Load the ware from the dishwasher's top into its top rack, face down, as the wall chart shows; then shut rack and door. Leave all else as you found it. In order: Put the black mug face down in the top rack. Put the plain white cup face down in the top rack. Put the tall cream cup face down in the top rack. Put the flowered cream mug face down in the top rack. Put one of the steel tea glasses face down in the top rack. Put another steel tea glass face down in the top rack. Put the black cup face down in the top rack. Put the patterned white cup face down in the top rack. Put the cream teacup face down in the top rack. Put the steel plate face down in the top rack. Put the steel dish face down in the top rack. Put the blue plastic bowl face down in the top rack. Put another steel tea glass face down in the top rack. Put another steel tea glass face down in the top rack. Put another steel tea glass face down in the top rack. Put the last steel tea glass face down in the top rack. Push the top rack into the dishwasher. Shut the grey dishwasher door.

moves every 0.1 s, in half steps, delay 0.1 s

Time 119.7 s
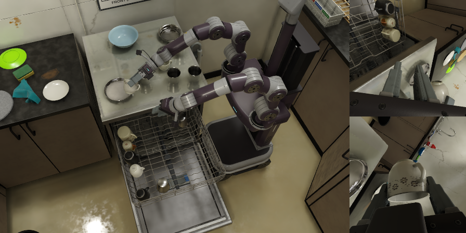C558 R445808489426532441519426436070e550765544 L479816459433571522427431499026e582759459

R529500450477474483500 L522414544534486516500
R528500456478474481500 L518424542532486517500
R527502462479474480500e483506498 L506438540532486517500e534482509
R526502469480476478500 L497454535530488516500e520488509
R524502472481474476500e482508499 L487474527523490512500e504498505
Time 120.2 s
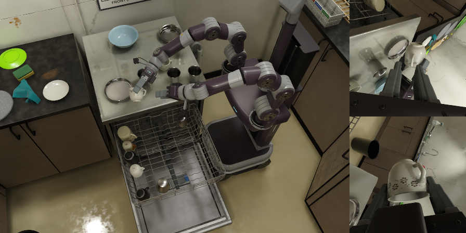C558 R453808477448529420518412456070e545765543 L482796470420551531441426468026e595753462

R524502477481474476500e466516500 L483492518516492509500e494506503
R522500480482476474500 L488500509509496505500
R520500484482476474500
R516498488484478475500
R514498492486478476500
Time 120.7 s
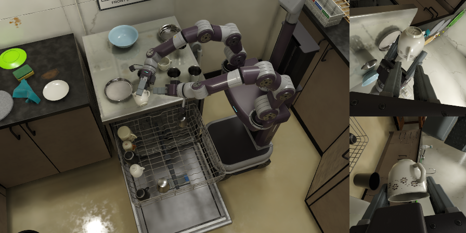C558 R459809471474525407503404474070e537768542 L479795473416543531447426458026e595754463

R511498497487482482500
R507496499492488486500
R504496500495494493500
hold
hold
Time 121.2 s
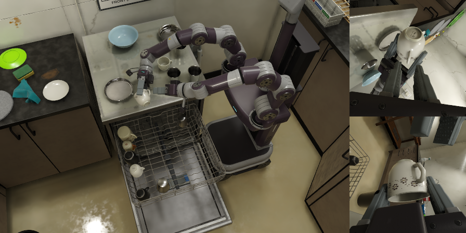C558 R460808470488520403493402481070e530773542 L479795473416544531447426458026e595754463

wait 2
R503498499
hold
L503498499
hold
R502498501
hold
Re504512502 L499500502
L485506506502498501500
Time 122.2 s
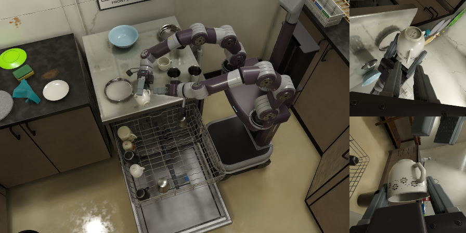C558 R460809470488520403493402481070e530773542 L479795473416544531447426458026e595754463

L472514510e472510501
L468514512501500503500e465508502
L471514512e470510502
L476510510e474512502
L483506507e480510503
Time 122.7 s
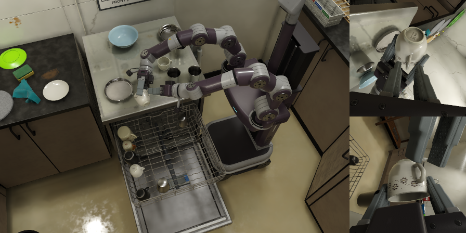C558 R460809470487520403493402481070e531774542 L473798475415543531447426458026e588756463

L492504502e488508501
Le496504500
hold
L502496501502500501474
hold
